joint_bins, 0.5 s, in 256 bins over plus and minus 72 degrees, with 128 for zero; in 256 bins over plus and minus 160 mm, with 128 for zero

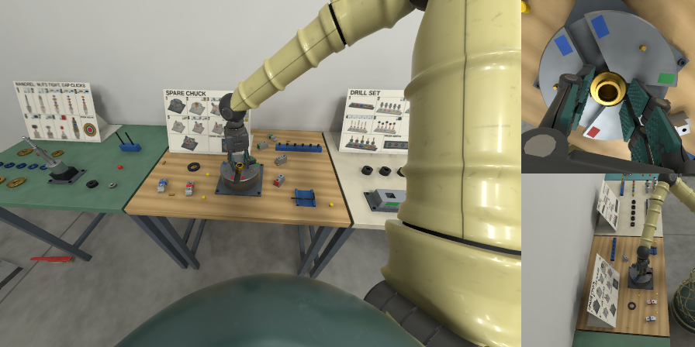R joints 138 20 36 113 -51 -51 56, 664 -75 955, 0 0 -100, 0 -100 0, 42. Torso joints 574. Base. Head -15 45. Camera 129 -22 1425, 68 -18 -71, -26 -97 0

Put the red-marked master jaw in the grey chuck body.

137 132 121 134 131 128 143 103 128 128 128 128 128 128
